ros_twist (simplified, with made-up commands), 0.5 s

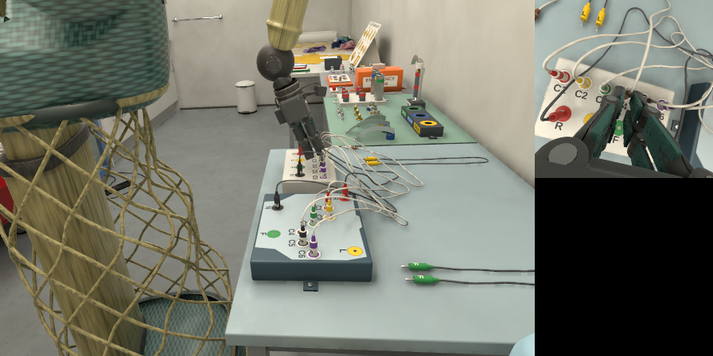R 508 -71 89, 35 -9 -93, -24 -97 0, 11. Base. Camera 290 -896 424, 10 90 -43, 99 -15 -7

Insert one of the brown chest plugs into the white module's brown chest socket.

twist: {linear: {x: 0.000, y: 0.000, z: -0.024}, angular: {x: 0.00, y: 0.00, z: 0.00}}
gripper: {position: 0.000}
cmd_vel: {linear: {x: 0.000, y: 0.000}, angular: {z: 0.000}}
